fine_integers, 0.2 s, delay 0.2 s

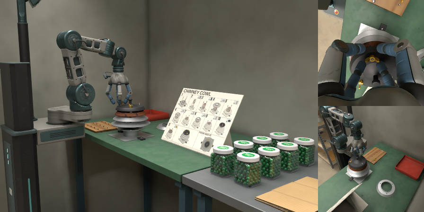R 338 -146 192, 0 0 -100, 89 -45 0, 43, tips 0 -30 158, 31 0 157, 0 32 158, -30 0 158. Base. Camera -610 -1707 437, 61 78 -15, 78 -62 -1
33781,-14573,19177,-26788,-16405,37,4328,0,-2979,15774,3084,0,15739,0,3249,15810,-3017,0,15756,0,0,0

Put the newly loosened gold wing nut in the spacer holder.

34333,-15304,19294,-26809,-16406,18,2328,0,-2145,15771,2057,0,15737,0,2139,15742,-2071,0,15756,1,0,1
